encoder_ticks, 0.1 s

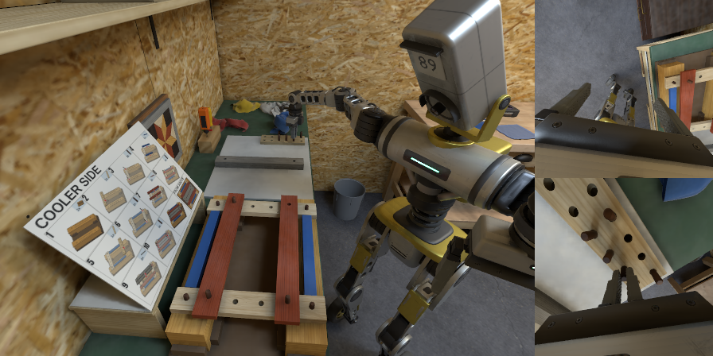R joints 98 124 -111 47 97 -76 -16, -56 -756 60, 0 0 -100, -88 -48 0, 10. L joints 135 53 -104 98 -60 109 -106, 388 264 389, 0 0 -100, 46 -89 -1, 110. Torso joints 469. Base. Camera 729 268 737, -41 -69 -60, -85 52 -1
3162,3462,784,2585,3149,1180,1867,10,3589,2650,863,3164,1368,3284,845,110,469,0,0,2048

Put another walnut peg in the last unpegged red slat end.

3148,3465,800,2593,3150,1173,1871,0,3588,2650,863,3164,1368,3284,845,110,469,0,0,2048
